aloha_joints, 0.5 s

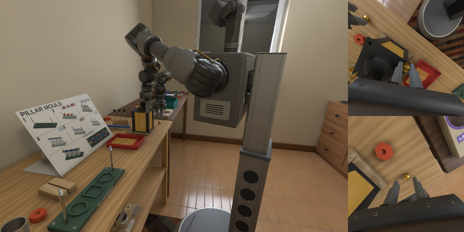R joints 94 26 -114 86 -68 6 -25, 571 -233 858, 0 0 -100, -9 -100 0, 36. L joints 115 -11 -126 83 -51 29 -134, 526 -30 964, 0 0 -100, -64 76 0, 18. Torso joints 722. Base. Camera -135 827 1267, 46 -84 -30, -87 -49 2
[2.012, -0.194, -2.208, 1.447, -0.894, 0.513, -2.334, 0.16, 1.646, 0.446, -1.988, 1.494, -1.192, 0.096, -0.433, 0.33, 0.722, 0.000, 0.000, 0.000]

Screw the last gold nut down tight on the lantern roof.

[1.974, -0.174, -2.133, 1.427, -0.993, 0.479, -2.108, 0.30, 1.648, 0.445, -1.988, 1.494, -1.194, 0.098, -0.432, 0.33, 0.720, 0.000, 0.000, 0.000]
